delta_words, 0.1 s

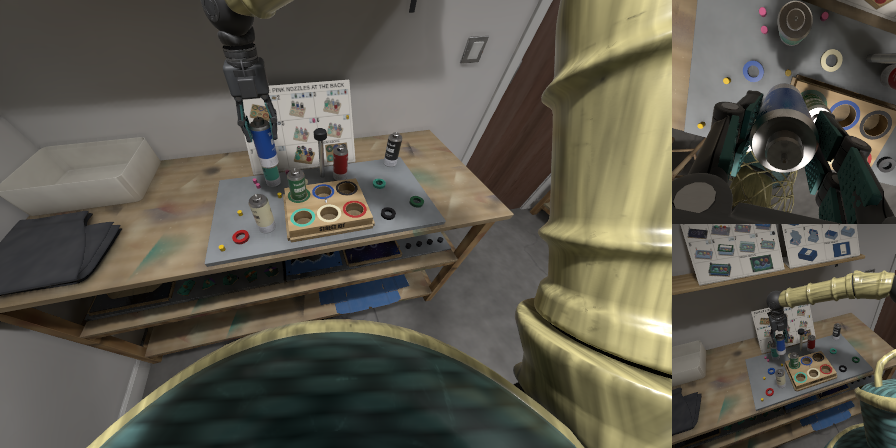R -192 282 555, -1 100 1, 98 0 22, 50. Camera 1378, 0 76 65, 100 0 0

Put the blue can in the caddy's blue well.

R right 52 up 9 away 3 tipaway 0 close 10
